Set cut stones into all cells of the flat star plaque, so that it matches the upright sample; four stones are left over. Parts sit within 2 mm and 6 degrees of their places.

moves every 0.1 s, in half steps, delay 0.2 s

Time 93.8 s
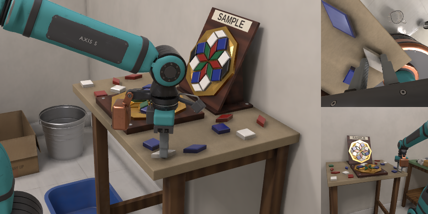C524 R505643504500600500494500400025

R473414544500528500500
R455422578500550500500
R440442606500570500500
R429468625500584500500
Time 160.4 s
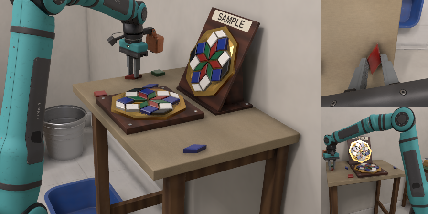C524 R478643649500600500434500575025

R499488498
R499470498
R500446485
R502422464
R505418430500498500500
R508430397500496500500
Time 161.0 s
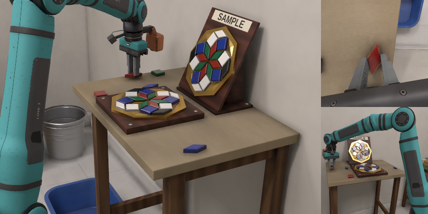C524 R478640649500600500434500575025

R512452369500494500500
R514472353500492500500
R516486348500492500500
R514492344500490500500
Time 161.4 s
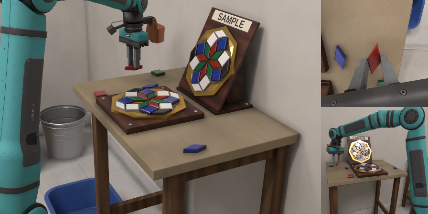C524 R480629635500600500432500574025

R514496344
R514496342500492500500
R514498342497492499500
R514498342497490499500
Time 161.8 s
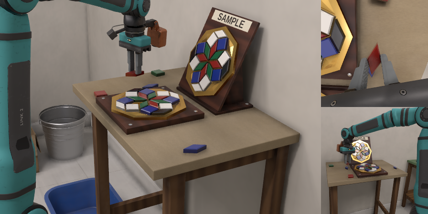C524 R482628612500600501429499571025

R512500345497490499500
R512502349
R510506365500492500500
R510514391
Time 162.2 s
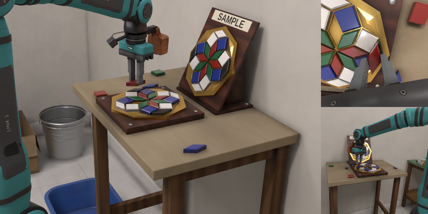C524 R484628589500600500426500567025

R507516423
hold
hold
hold
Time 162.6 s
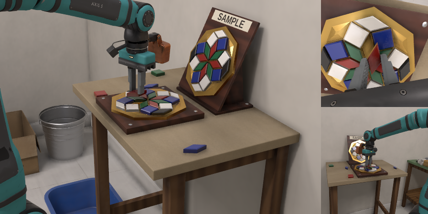C524 R485631573500600500424499565025

R498498496
hold
hold
R498508496
R497520497
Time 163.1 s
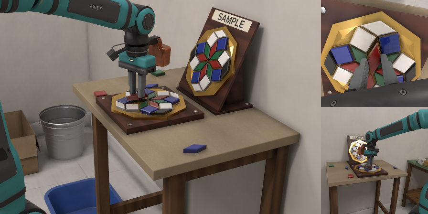C524 R485631572500600500424500565025

R497526497
R497526499
R499518498
hold
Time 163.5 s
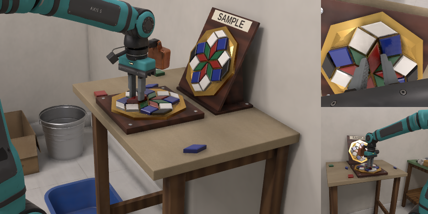C524 R485634572500600500424500565025

R499502498
hold
hold
R499498498500500500510
R499498498500500500506
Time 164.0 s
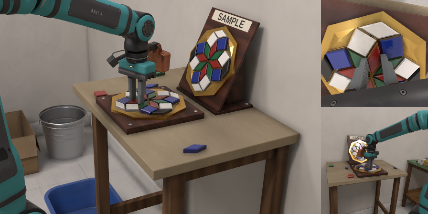C524 R485636572500600500424500565025

hold
hold
R497488499
R497472499
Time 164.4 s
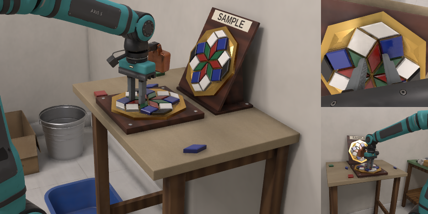C524 R485636571500600500424500565031

R497464499
hold
hold
hold
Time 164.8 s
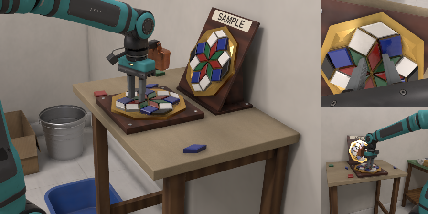C524 R485633572500600500424500565031

hold
hold
R499462498500500500540
R498424496500500500540
R499384492500500500540
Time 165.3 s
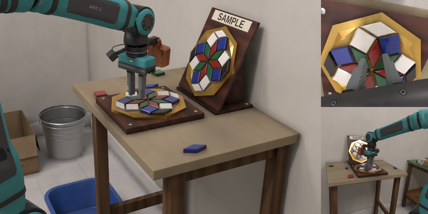C524 R485631571500600500424500565031

R496366484500500500540
R491366473500500500534
R486378462
R482412451
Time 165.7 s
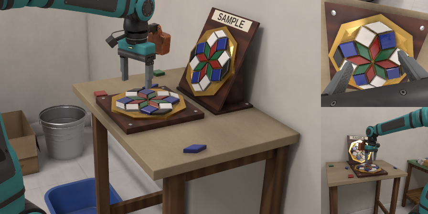C524 R485619571500600500424500565097

R480448448
R484476457
hold
hold
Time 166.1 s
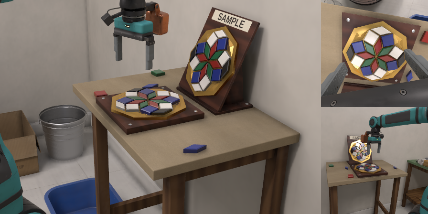C524 R482603564500600500424500565110

hold
hold
hold
hold
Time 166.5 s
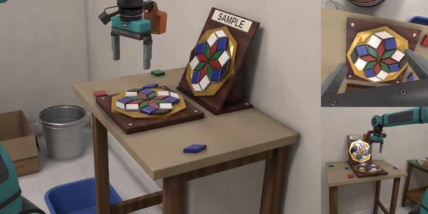C524 R482603562500600500424500565110

hold
hold
hold
hold
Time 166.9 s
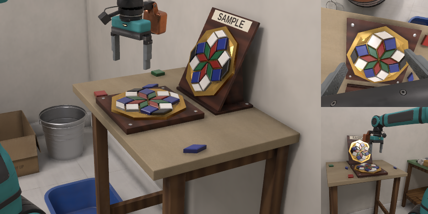C524 R482603562500600500424500565110

hold
hold
hold
hold
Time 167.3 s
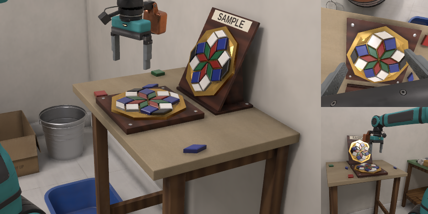C524 R482603562500600500424500565110

done
